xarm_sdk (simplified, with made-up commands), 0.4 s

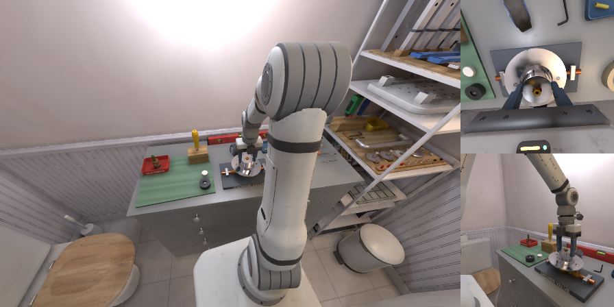R 472 -93 115, 0 1 -100, -12 -99 -1, 58. Base. Camera 3 127 664, 68 -20 -70, -28 -96 0
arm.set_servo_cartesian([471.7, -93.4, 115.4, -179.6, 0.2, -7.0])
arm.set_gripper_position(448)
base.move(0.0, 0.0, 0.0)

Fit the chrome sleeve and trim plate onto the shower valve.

arm.set_servo_cartesian([471.7, -93.3, 120.4, -180.1, 0.1, -7.0])
arm.set_gripper_position(373)
base.move(0.1, 0.0, 0.0)
